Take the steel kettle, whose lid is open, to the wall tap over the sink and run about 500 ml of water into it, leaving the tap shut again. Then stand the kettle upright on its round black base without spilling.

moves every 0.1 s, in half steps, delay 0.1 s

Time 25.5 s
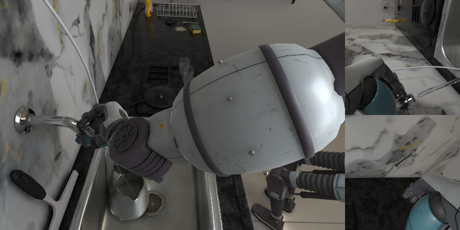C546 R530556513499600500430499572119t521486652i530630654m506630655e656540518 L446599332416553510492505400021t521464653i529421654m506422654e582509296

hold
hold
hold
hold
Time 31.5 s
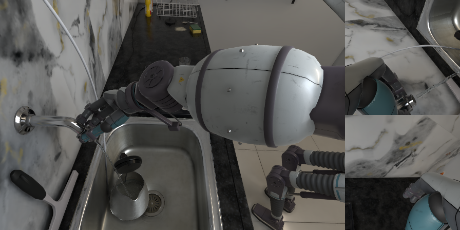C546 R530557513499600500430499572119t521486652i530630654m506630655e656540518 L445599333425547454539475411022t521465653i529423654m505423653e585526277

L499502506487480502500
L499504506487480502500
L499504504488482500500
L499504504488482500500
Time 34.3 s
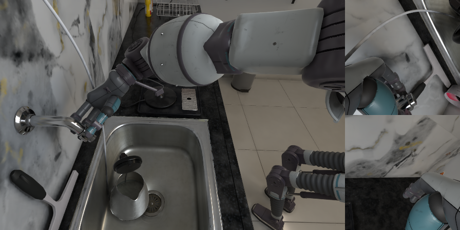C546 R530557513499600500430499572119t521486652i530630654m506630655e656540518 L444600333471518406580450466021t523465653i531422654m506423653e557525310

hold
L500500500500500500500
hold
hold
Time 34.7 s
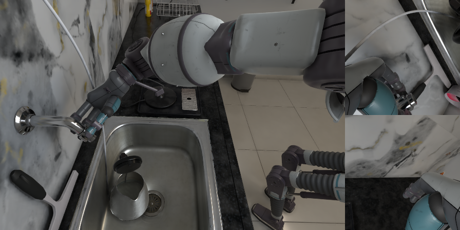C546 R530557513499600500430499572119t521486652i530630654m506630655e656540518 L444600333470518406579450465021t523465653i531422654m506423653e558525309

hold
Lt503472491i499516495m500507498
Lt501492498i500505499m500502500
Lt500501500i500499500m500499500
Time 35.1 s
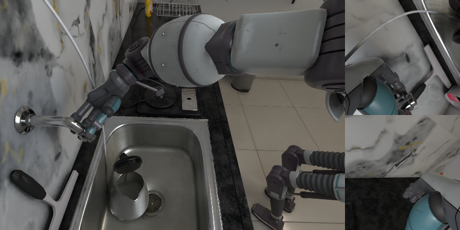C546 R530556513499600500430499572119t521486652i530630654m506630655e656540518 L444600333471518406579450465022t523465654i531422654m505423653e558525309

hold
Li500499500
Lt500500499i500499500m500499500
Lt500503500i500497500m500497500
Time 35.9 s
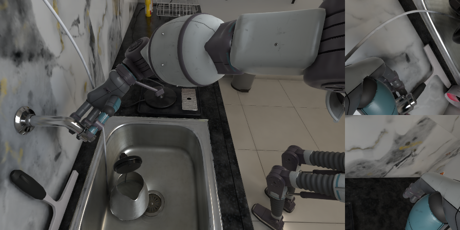C546 R530556513499600500430499572119t521486652i530630654m506630655e656540518 L444600333471518406580450466039t522473653i531414654m505414653e557525310

Lm500496500
Lm500499500
hold
L501500504
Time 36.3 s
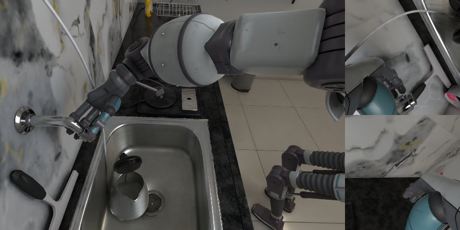C546 R530556513499600500430499572119t521486652i530630654m506630655e656540518 L444600333471518406580450466053t521479653i530405654m505405654e557525310

L508496524498496500500
L515492543
L518490556
L520490558502500502500
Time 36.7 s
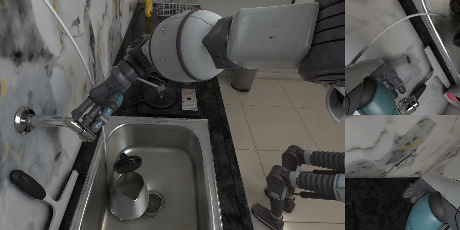C546 R530556513499600500430499572119t521486652i530630654m506630655e656540517 L447599339473517405580450468053t521479653i530405654m505405654e556524315

L524492559510500512500
L527500554521498520500t500499500i500501500m500501500
L525506533532496528500t500495499i500502500
L521512516537496533500t500498500i500501500
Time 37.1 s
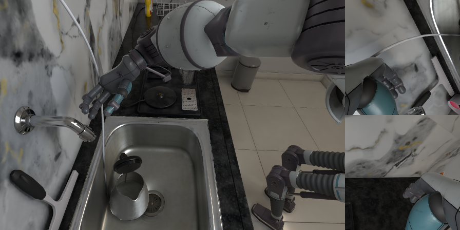C546 R530557513499600500430500572119t521486652i530630654m506630655e656540518 L451598351472522407584459465053t521479653i530405654m505406654e556523317

L521516506538498535500t500496500i500502500e511528437
R498500498 L522516504538498535500t501492499i500505500m500503500e511534437
L524516504538496535500t500499500i500500501m501500500e509542439
R500500500 L523518506538496535500t500495499i500504500m500503500e505550440
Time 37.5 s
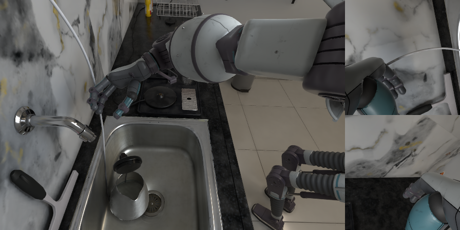C546 R530557513499600500430499572119t521486652i530630654m506630655e656540518 L456602354465541416592497460043t522472653i530409654m505408654e559531301

L521518506538498535500t499504501i500499500m500501501e504554444
R500500500 L521518506536498535500t500502501i500501500
L524520504536496535500m500501500
L524518504538496537500t500499500
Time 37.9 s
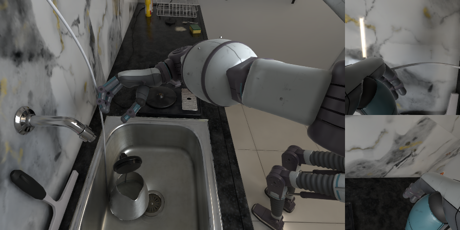C546 R530556513499600500430499572119t521486652i530630654m506630655e656540518 L460605356454553429588533467044t521474653i530409655m506409655e560544289

L522520504538496537500t500499500i500501500m500501500e498560467
L522520504536496535500t500499500i500502500m500502500e496556477
R500500500 L524520504536496535500e493558482
L524522504536496535500t500499500i500502500m500502500e493560482
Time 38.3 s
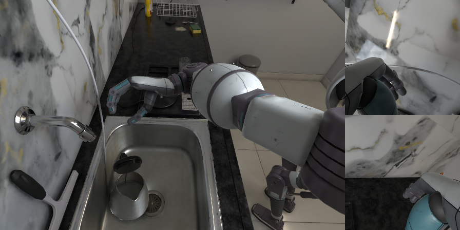C546 R530556513499600500430499572119t521486652i530630654m506630655e656540518 L464609358442557442578560481042t522473653i530410655m506410655e560553284

L524522504536494535500e487562492
L524524502538494535500t500498500i500501500m500502500
L522524502538496535500m500501500
L525528494538496527500
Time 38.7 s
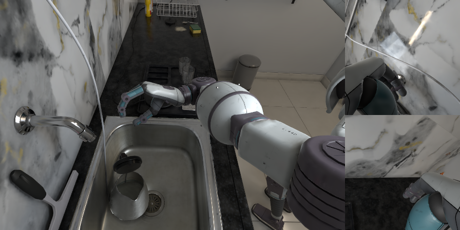C546 R530556513499600500430499572119t521486652i530630654m506630655e656540518 L470613360426554459556582507039t522472654i530412655m506413655e558569281

L531532473535500506500
L538536450535504488500
L545534433533506473500
L546538423533508463500
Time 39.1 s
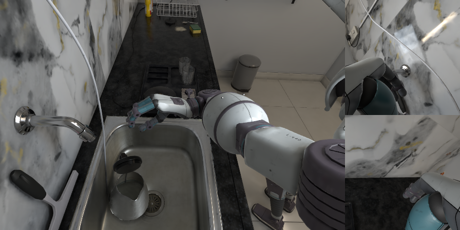C546 R529557513499600500430500572119t521486652i530630654m506630655e656540518 L475620356423558473553581526038t522471654i530413655m506413655e562560279

L545540419534510459500
L545544421536510458500
L538552426534510459500
L530562434531510465500
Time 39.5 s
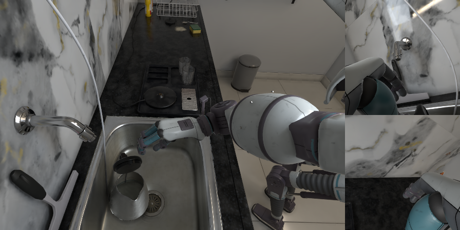C546 R530556513499600500430500572119t521486652i530630654m506630655e656540518 L486630340441581497574555539038t522471654i530413655m506413655e583534272

L506578456521508475500e523500486
L480590484508504487500e466542496
L469588501e445560500
L471570505e453554502
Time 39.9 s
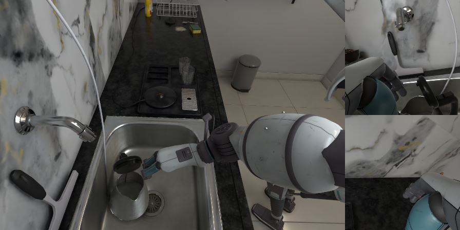C546 R530556513499600500430499572119t521486652i530630654m506630655e656540518 L489647332457589513584535541038t522471654i530413655m506413655e589534268

L486538501
L498510502
L502496500
hold
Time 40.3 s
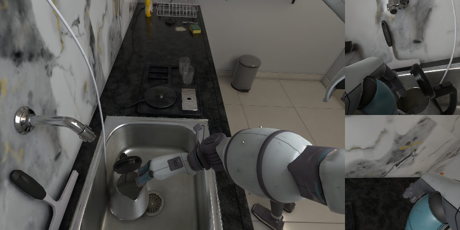C546 R530556513499600500430499572119t521486652i530630654m506630655e656540518 L485656332457589513584534541038t522471654i530413655m506413655e583541269

L498504500
L491516503
L485530505
L481542507
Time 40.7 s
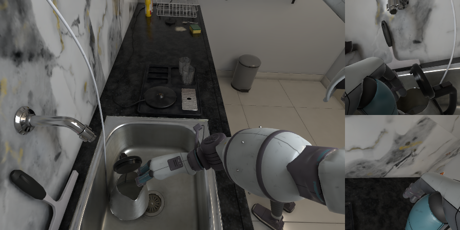C546 R530556513499600500430499572119t521486652i530630654m506630655e656540518 L484659332457589513584534541038t522471654i530413655m506413655e580544269

L479546506502502500500i500501500
L479548506
L480546509t500499500i500502500m500501500
L486542508500500498500
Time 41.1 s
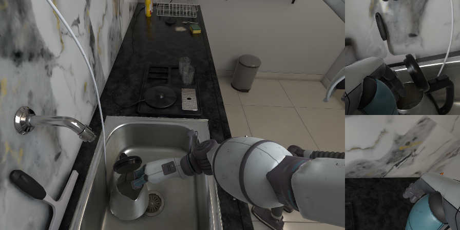C546 R530556513499600500430499572119t521486652i530630654m506630655e656540518 L480667333457589514585534541038t522471654i530413655m506413655e576551269

L493536507501500494500t500498500i500502500
L496534509503500492500t500497500i500502500
L496532509503500492500t500493499i500505499m500502500
L498534510503500492500t500498500i500502500m500503500
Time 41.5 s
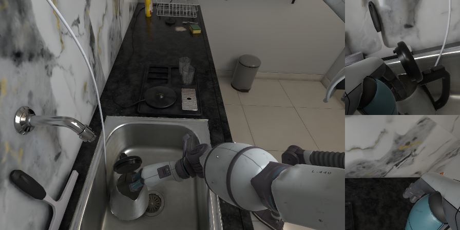C546 R530556513499600500430499572119t521486652i530630654m506630655e656540518 L477677336461591516586530541033t522469654i530416655m506414655e571559270

L496532509503500492500t500495499i500504499m500502499
L496532509501500492500t500501500i500499500m500501500
L498530510501500494500t500499500i500501500
L499520506503500496500t500493498i500504499m500503499
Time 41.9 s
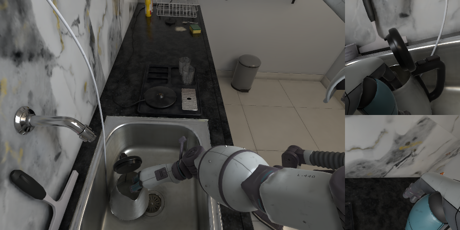C546 R530556513499600500430499572119t521486652i530630654m506630655e656540518 L477683337466592517587524542026t522465653i530419654m506416654e569563271

Lt501486497i500509498m500505499
L500500500t499502500i500499500m500501500
Lt499506502i500496501
Lt499505502i500499502m500501501
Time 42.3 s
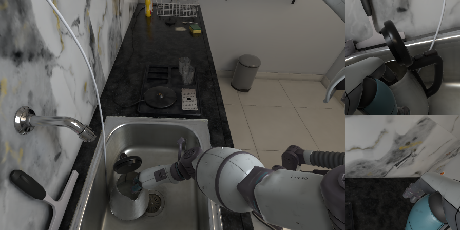C546 R530556513499600500430499572119t521486652i530630654m506630655e656540518 L477686338467593518588522542014t522457651i530424653m506420654e568565271

Lt500498501m500504501
Lt500495500i500504500
Lt500495500i500506500m500505500
Lt500495500i500506500m500506500
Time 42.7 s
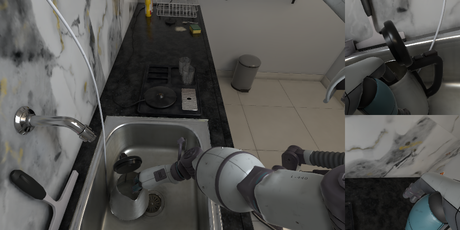C546 R530556513499600500430499572119t521486652i530630654m506630655e656540518 L477686338467593518588523542017t521460653i530423655m506422655e568565271

Lt500496500i500506500m500506500
Lt500496500i500507500m500506500
Lt500496500i500506500m500506500
Lt500501500i500506500m500506500
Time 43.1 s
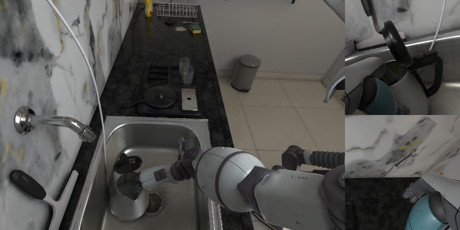C546 R530556513499600500430499572119t521486652i530630654m506630655e656540518 L477686338467593518588523542006t521456653i530430655m506429655e568565271

Lt500496499i500505498m500502499
Lt502481493i499514494m500504497
Lt504466486i499521490m501508495
Lt505461482i499524488m501510494
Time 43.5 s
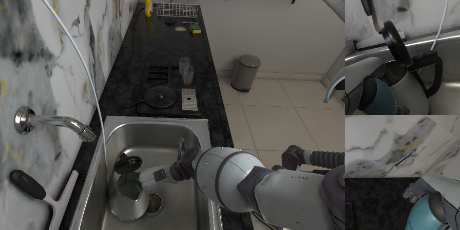C546 R530556513499600500430499572119t521486652i530630654m506630655e656540518 L477686338468593519588522542000t522455653i529434655m506435653e568565271

Lt504463483m501507496
Li498525488m500507496
hold
L502492500
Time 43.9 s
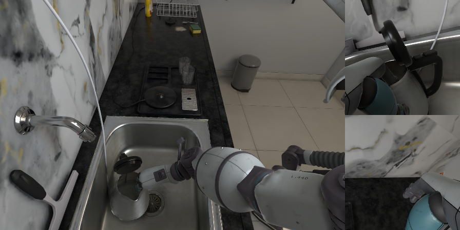C546 R530556513499600500430499572119t521486652i530630654m506630655e656540518 L477686338468593519588521543000t522453653i530434655m506436652e568565271

L506484501
L512468500
L516452499
L519444497
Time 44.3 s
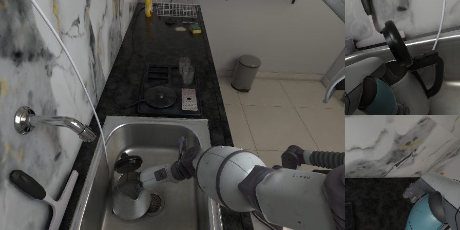C546 R529557513499600500430500572119t521486652i530630654m506630655e656540518 L479683338469593519588520542000t522454653i531434655m506436652e570560271

L522440500
L514456499
hold
hold
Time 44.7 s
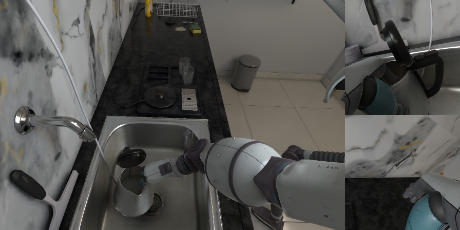C546 R530556513499600500430500572119t521486652i530630654m506630655e656540518 L482674338469593519588521542000t522454653i531434655m506436652e573554270

hold
L502490500497500506500
L504490501497500508500
L505486505
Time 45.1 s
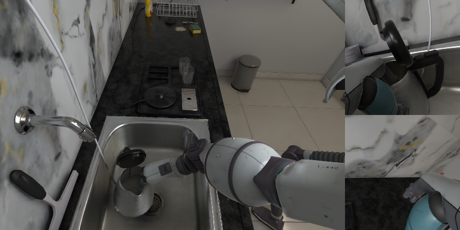C546 R529557513499600500430500572119t521486652i530630654m506630655e656540518 L482675338469593519588521542000t522454653i531434655m506436652e573554270

L506474513
L508460524499502504500
L512446535500504502500
L515438541500504500500
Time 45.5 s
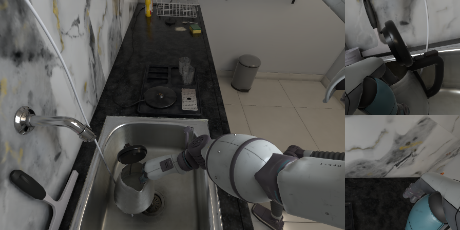C546 R529557513499600500430500572119t521486652i530630654m506630655e656540518 L483670342469593519589521541000t522454653i531434655m506436652e574552270

L516428548500504500500
L517424552500504500500
L516422556500504500500
L516420556502506500500e508472510
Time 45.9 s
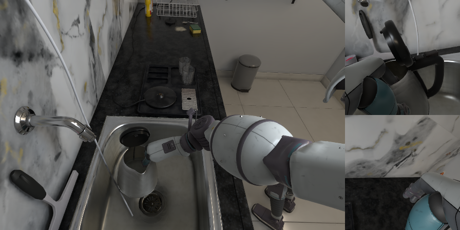C546 R529557513499600500430500572119t521486652i530630654m506630655e656540518 L486658351473594520590518539000t522454653i531434655m506436652e576548270

L516420556502506500500
L519420554500506500500
L519422554500506498500
L518424558
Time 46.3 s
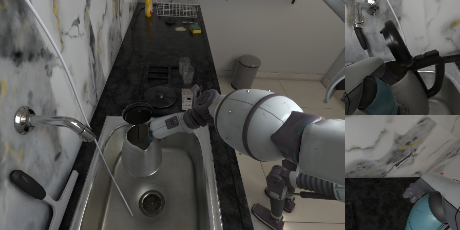C546 R529557513499600500430500572119t521486652i530630654m506630655e656540518 L489641365477595523592514536000t522454653i531434655m506436652e577542272

L517430564502504500500
L515438572502504500500
L514452578e458536521
L514464580499502504500e446550527
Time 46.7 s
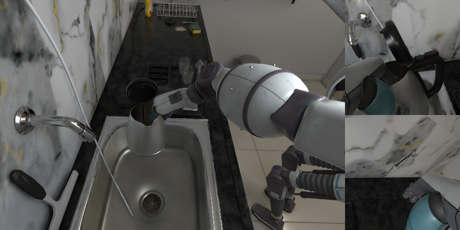C546 R529557513499600500430499572119t521486652i530630654m506630655e656540518 L493628380481595524594510533000t522454653i531434655m506436652e571546275

L513474575e444560527
L512478567499504504500e448564527
L514480559e451574526
L511482549501504506500e463550526
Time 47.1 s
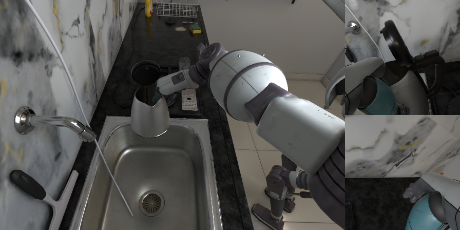C546 R529557513499600500430500572119t521486652i530630654m506630655e656540518 L495625396482596524594509532000t522454653i531434655m506436652e559561281

L511484543e480482531
L511484541501504506500e492428543
L515482550e492412553
L517482566501506504500e488416567
